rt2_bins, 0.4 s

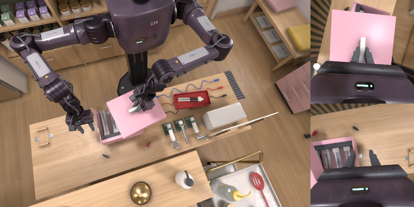R 442 -436 167, 39 -4 -92, -12 -99 -1, 42. L 435 -171 214, 5 -46 -89, -99 -12 0, 16. Base. Camera 695 -216 1035, -29 16 -94, 37 93 5

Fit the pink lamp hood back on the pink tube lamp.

0 131 61 132 127 127 123 158 125 62 120 128 127 96 254 128 128 128
